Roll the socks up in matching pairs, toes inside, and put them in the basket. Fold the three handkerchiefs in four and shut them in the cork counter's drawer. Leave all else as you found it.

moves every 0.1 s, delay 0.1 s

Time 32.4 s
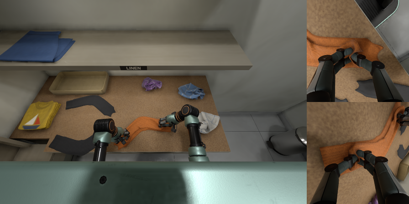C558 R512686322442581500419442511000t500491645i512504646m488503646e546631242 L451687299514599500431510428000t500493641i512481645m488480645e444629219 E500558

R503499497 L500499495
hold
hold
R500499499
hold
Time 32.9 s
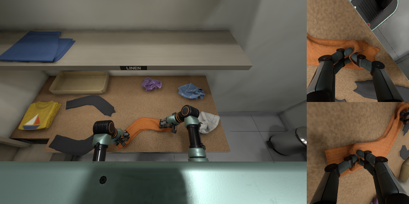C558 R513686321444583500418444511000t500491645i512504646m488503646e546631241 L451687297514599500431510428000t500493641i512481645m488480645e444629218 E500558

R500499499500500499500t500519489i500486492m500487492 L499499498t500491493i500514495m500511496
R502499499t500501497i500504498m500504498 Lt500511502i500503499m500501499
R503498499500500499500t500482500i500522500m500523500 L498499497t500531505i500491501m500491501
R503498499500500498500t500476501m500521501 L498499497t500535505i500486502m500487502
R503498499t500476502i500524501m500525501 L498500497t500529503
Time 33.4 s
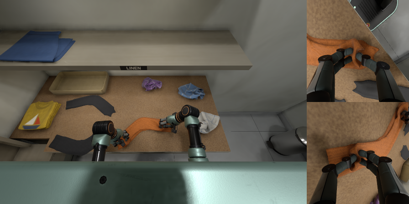C558 R514686321446584500417446511024t500478645i512519646m488519646e546631241 L450687297514599500431510428026t500518645i512475646m488474646e443629217 E500558

R503498498500500498500t500488500i500513500m500514500 Lt500516500
R504499498t500491501i500507500 L498499497t500507500
R504499498500500499500t500492501m500502500
R504499499500500498500 L498499497
R504500498t500493501
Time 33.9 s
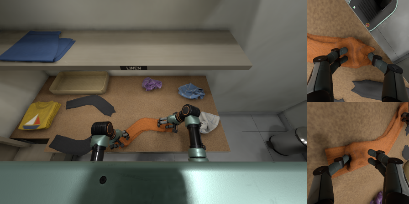C558 R516685321447585500415448511046t500469645i512532646m488532646e546631241 L450687296515599500431510428048t500533646i512468647m488468647e442628217 E500558

R504499498500500498500t500493501 L498500497
R505499498 L498499497
R504499499500500499500 L498499497
R504500499500500499500 L499499497
R504499499500500498500t500496501 L499500497
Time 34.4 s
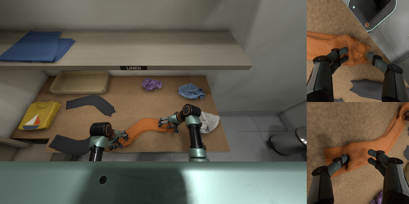C558 R518684321450587500414450511050t500465645i512532646m488532646e546631241 L449687295514599500431510428048t500533646i512468647m488468647e440628216 E500558

R504499499500500498500t500497501 L499499497
R503499499 L499499498
hold
Rt500499500
R500499499
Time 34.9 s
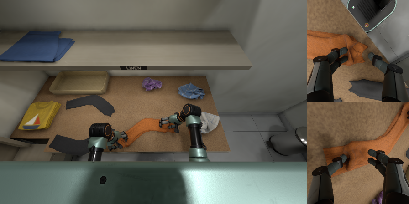C558 R519684320452587500413452511051t500464646i512532646m488532646e546631241 L448687294515599500431510428048t500533646i512468647m488468647e439628215 E500558

Rt500501500
R503495499500500498500t500501500 L499495498
R508489499500500496500t500502500 L497488498
R511484499500500495500 L496484498
R512482499501500495500 L496483497
R512482499500500495500 L497483497
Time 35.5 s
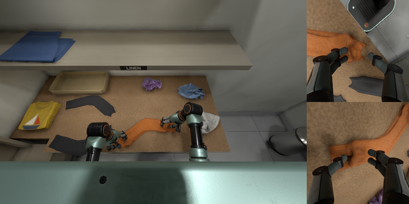C558 R522680320457590500410457511049t500466646i512532646m488532646e546631241 L447682294514599500431510428048t500533646i512468647m488468647e437628214 E500558

R512483499500500494500 L496482497
R509487499 L497487498
R504494499500500498500 L499494499
hold
hold
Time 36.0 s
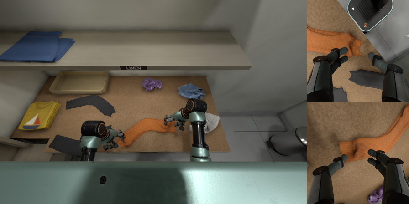C558 R527674320463593500408463511049t500466646i512532646m488532646e546631241 L445676293514599500431510428048t500533646i512468647m488468647e434628214 E500558

R502498499 L500499499
R514492498502500496500
R527486496503500492500
R535484495504501491500
R535484495504501491500
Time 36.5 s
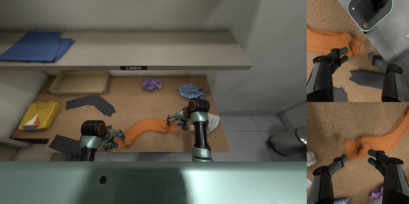C558 R533671320468595502406468510049t500466646i512532646m488532646e548632240 L446676293515599500431510428048t500533646i512468647m488468647e434628214 E500558

R535483495504501490500
R532484495503501491500
R521490497502500494500
hold
hold
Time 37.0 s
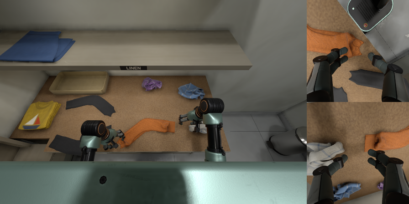C558 R549664318482598509402482510049t500466646i512532646m488532646e559632238 L445676293514599500431510428048t500533646i512468647m488468647e434628215 E500558

hold
hold
hold
L500499499 B500499500
L498499499 B500498500
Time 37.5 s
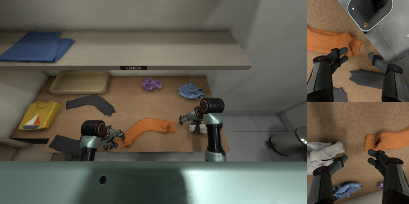C558 R549664318483598509402482510049t500466646i512532646m488532646e559632238 L445676293514599500431510428048t500533646i512468647m488468647e434628214 E500558

L497499499 B500497500
L496500499 B500496500
L495500499 B500494500
L493499499 B500493500
L493499499 B500492500
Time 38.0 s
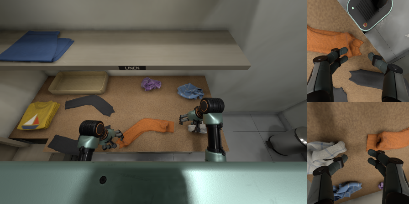C558 R549664318483598509402482510049t500466646i512532646m488532646e560632238 L443676293514599500431510428048t500533646i512468647m488468647e429627214 E500558

L492499500 B500491500
L490500499 B500490500
L489499499 B500489500
L488499499 B500488500
L488499500 B500487500
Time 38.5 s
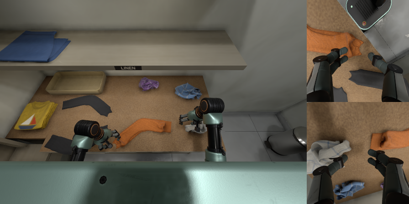C558 R549664318483598509402482510049t500466646i512532646m488532646e559632238 L438676293515599500431510428048t500533646i512468647m488468647e420626215 E500558

L487499499 B500487501
L486499499 B500486501
L485500499 B500485500
L485500499 B500484500
L485499499 B500484500
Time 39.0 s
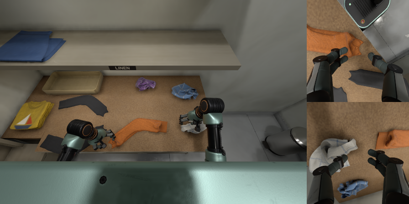C558 R549664318483598509402482510049t500466646i512532646m488532646e559632238 L431677293515599500431510428048t500533646i512468647m488468647e406621216 E500558

L484499499 B500483500
L484499499 B500483500
L483499499 B500482500
L483499500 B500482500
L483499500 B500483501
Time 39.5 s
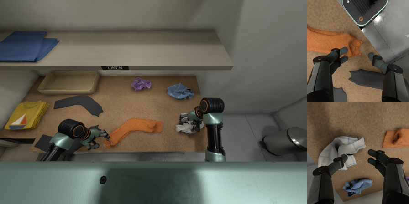C558 R549664318483598509402482510049t500466646i512532646m488532646e560632238 L421676293515599500431510428048t500533646i512468647m488468647e390611218 E500558

L483499499 B500483501
L483499499 B500483500
L483499499 B500482500
L484499499 B500483500
L485499499 B500483500
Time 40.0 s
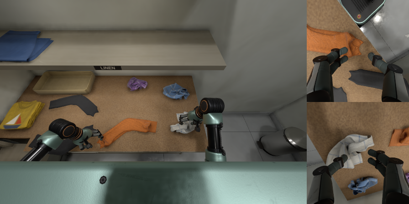C558 R549664318483598509402482510049t500466646i512532646m488532646e560632238 L412676293515599500431510428048t500533646i512468647m488468647e378599221 E500558

L484499500 B500484500
L484499500 B501484501
L486499499 B501485500
L487499499 B500485500
L487499499 B499486500
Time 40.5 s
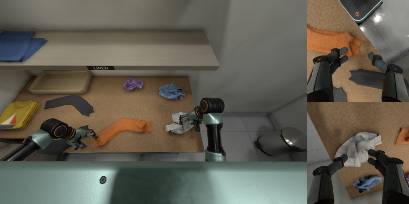C558 R549664318483598509402482510049t500466646i512532646m488532646e559632238 L405676294515599500431510428048t500533646i512468647m488468647e370591224 E500558

R501499498 L488499499 B500487500
L489499499 B500488500
L489499499500501500500 B500489500
L491499500 B500490501
L492499499 B500491500
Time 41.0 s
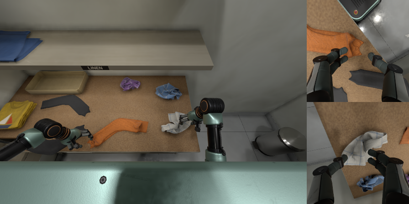C558 R549664318483598509402482510049t500466646i512532646m488532646e559632238 L398676294515599500431510429048t500533646i512468647m488468647e365582228 E500558

L492499499 B500492500
L494499499 B500493500
L495499499 B500494500
L496499499 B500495500
L497499499
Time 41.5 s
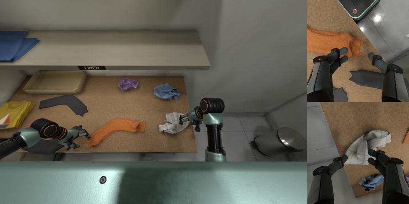C558 R549664318483598509402482510049t500466646i512532646m488532646e559632238 L394676294515599500431510429048t500533646i512468647m488468647e363577230 E500558

B500498500
hold
L500499499
hold
hold
L503502500501500501500t500506500i500494500m500494500
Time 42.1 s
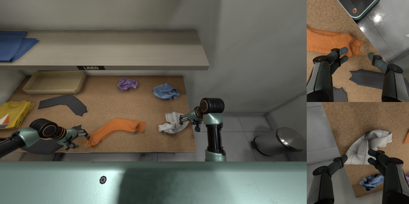C558 R549664318483598509402482510049t500466646i512532646m488532646e560632238 L394676294515599500431510429048t500533646i512468647m488468647e363575231 E500558

L506505502502499502500
L507506503502499502500
L507505503502499503500
L506505503502500503500
L507506503502500503500m500499500
